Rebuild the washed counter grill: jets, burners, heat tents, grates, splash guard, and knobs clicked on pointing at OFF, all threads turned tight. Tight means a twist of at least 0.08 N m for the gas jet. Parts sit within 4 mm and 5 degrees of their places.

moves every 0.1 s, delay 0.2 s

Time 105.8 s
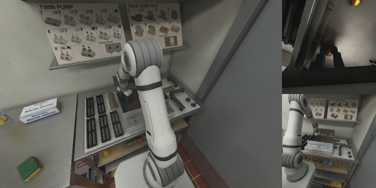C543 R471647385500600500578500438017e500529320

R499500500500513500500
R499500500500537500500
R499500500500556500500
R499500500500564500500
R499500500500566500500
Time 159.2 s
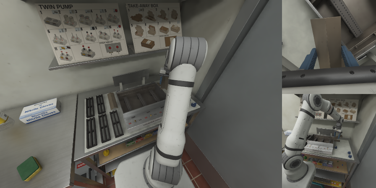C543 R545621402496600499401496513058e530526318

R474511474502475498500
R479513479501479499500
R486514485500485499500
R491512490500489499500
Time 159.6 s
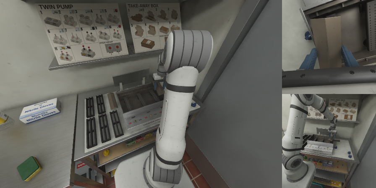C543 R534624391499600500403499476058e525522309

R495506494
hold
R500498500
hold
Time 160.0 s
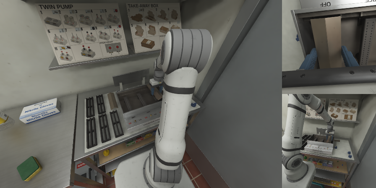C543 R530629387500600500407500463058e524522309

hold
R501506500
R502513500
R502517500
R500514500
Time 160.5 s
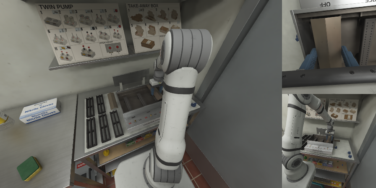C543 R530630387500600500407500464058e524522310

R500507499
hold
hold
hold
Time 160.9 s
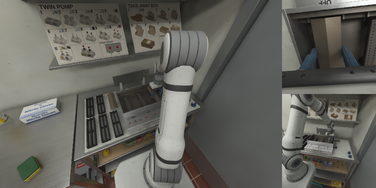C543 R531636387500600500407500464058e525523312

R499499500
R500500500500500500510
R500500500500500500507
hold
hold
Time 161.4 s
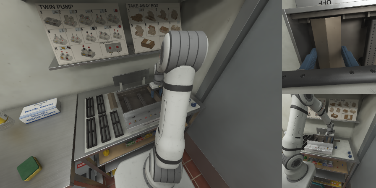C543 R531636387500600500407500464065e525523313

R500494500500499500500
R500485501
R501476505500495500500
R504472510500490500500
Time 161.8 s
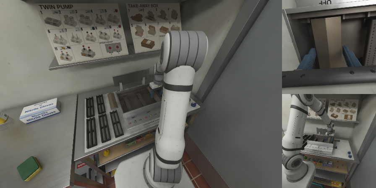C543 R531634387500600500407500463065e524523311

R508474518501484500505
R513479526501478500500
R517486531501473500500
R520492535501471500500
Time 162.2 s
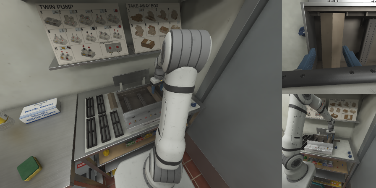C543 R533624393500600501414500449068e525523312

R520497536501470500500
R520501537501470500500
R517507536502470500500
R515512535503470500500
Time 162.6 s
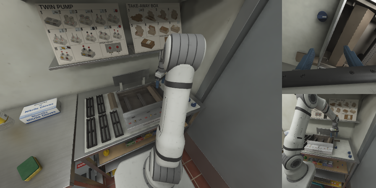C543 R541621406499600502441501419070e529528323

R509518533503471500500
R503524531503471500500
R495529529504472499500
R489532528504472499500
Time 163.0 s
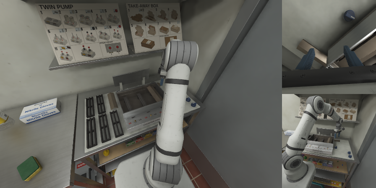C543 R546626420497600504478503402070e532536334

R483532527502473499500
R481530528500474498500
R480523528499477498500
R480515525497480497500
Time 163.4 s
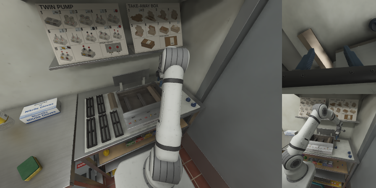C543 R542639432497600506517507402070e531546345

R484509520496484498500
R487505516497488498500
R493502510498493499500
R496500504
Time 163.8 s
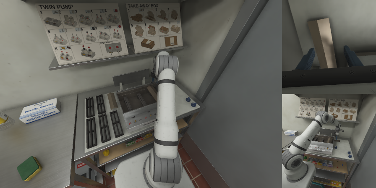C543 R535645441499600501542501409070e528557354

hold
hold
hold
hold
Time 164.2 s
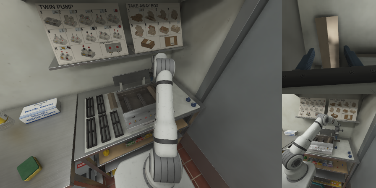C543 R533645443499600500546500411070e527558355

R500507500
R500515501
R500522500
R501521501
R501518500
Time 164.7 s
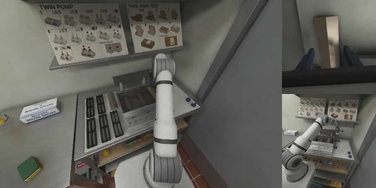C543 R533649443499600500546500411070e527560357

R500513500
R500508500
R500503499500500500460
R500501499500500500460
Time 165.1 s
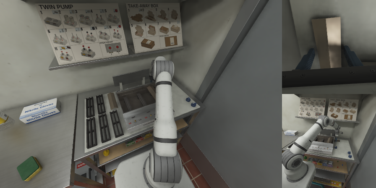C543 R533655443499600500546500411070e527562358

R500500500500500500460
hold
R500500500500500500460
R500500500500500500490
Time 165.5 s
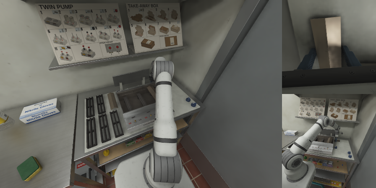C543 R533656443499600500546500411058e527562358

R500498500500500500490
R502491499501501500490
R505481498502502501500
R512470497506505504500
R518463495509508507500
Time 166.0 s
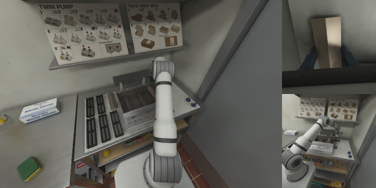C543 R534655443500600500545500411058e527560356

R523458494510513510500
R523454493510518511500
R517454490506522511500
R508455486502523509500
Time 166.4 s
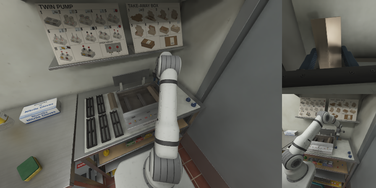C543 R541641441491599513532515406058e533548347

R497461478498524508500
R489468470496525506500
R482477461495526505500
R476483457494526503500
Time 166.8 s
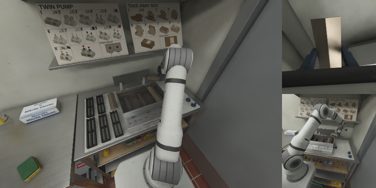C543 R543625434485597520497520402058e534537335

R473490454493526502500
R471494453492526501500
R471498453493526501500
R470500453494525501500
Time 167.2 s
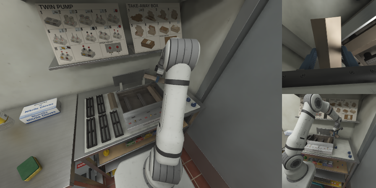C543 R533620418488598517461511408058e527527321

R469503453494525500500
R469504454494525500500
R469507455494525499500
R470509456494524499500
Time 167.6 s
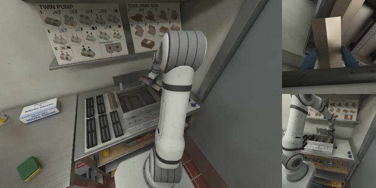C543 R521621399493599512432504427058e522521308

R473511461493522499500
R477512468494519499500
R483511477495514498500
R487508484496509498500
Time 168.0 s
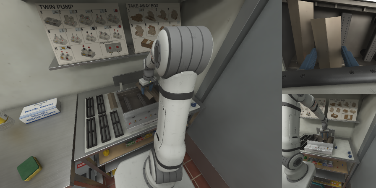C543 R509625383498600504412500453058e518519301

R493503492498505499500
hold
R500499499
hold
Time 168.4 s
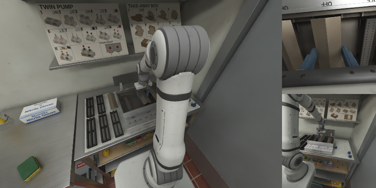C543 R505629377500600500407500463058e517519301

R500498500
R500502500
R500509499501500501500
R500515498
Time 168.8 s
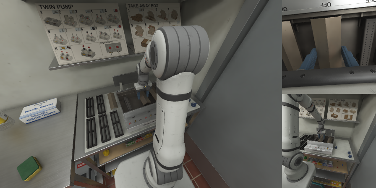C543 R505629377500600500407500463058e517519301

R500515499
R500511500
R500505500
hold
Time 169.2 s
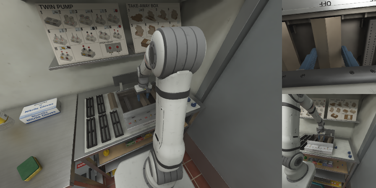C543 R505635376500600500407500463058e516520304

hold
R500500500500500500510
R500500500500500500507
hold
